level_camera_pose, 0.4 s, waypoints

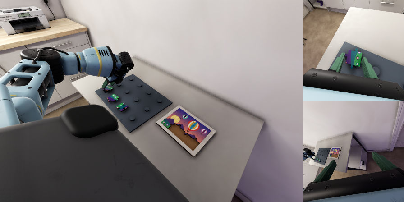R 444 147 -164, 10 63 77, 85 34 -39, 110. L -257 457 592, -62 78 13, 52 28 81, 51. Base. Head 44 45. Camera 503, 0 71 71, 100 0 0
R611537209510563577585534461110 L436614398438578513552528581051 B500500500 E500500

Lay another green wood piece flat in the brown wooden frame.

L436614398444580521564526573054
